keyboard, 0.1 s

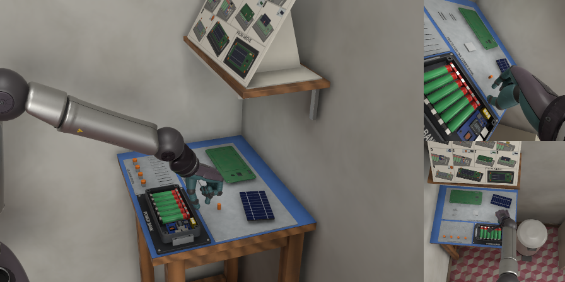R -22 715 1024, 2 100 -5, 73 2 68, 9, tips 15 30 124, 15 65 126, 7 43 74, -10 40 66, -22 39 60. Base. Camera 771, 0 47 89, 100 0 0

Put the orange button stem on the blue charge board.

> d11 f4 w11 i1 q5
